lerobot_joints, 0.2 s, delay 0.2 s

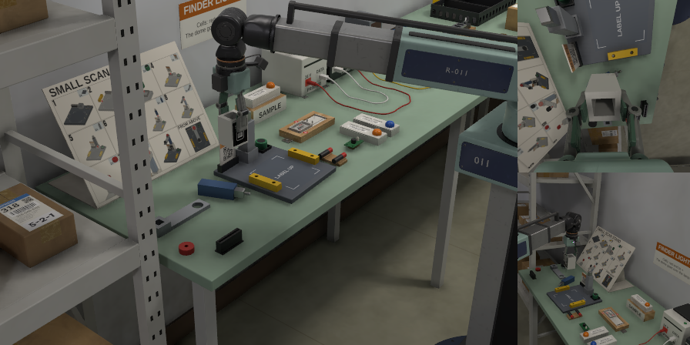R joints 63 96 106 103 0 -96 121, 356 -591 183, 1 0 -100, 7 100 0, 45. Torso joints 654. Base. Camera 1519 478 926, -66 -57 -49, -64 76 -1
{"j1.pos": 62.8, "j2.pos": 95.7, "j3.pos": 106.2, "j4.pos": 103.2, "j5.pos": 0.4, "j6.pos": -95.7, "j7.pos": 121.4, "grip.pos": 47, "t1.pos": 654.3, "forward.pos": 0.0, "left.pos": 0.0, "turn_left.pos": 0.0}

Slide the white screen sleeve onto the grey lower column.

{"j1.pos": 70.9, "j2.pos": 99.6, "j3.pos": 114.7, "j4.pos": 111.7, "j5.pos": 0.0, "j6.pos": -100.0, "j7.pos": 107.6, "grip.pos": 37, "t1.pos": 654.4, "forward.pos": 0.0, "left.pos": 0.0, "turn_left.pos": 0.0}
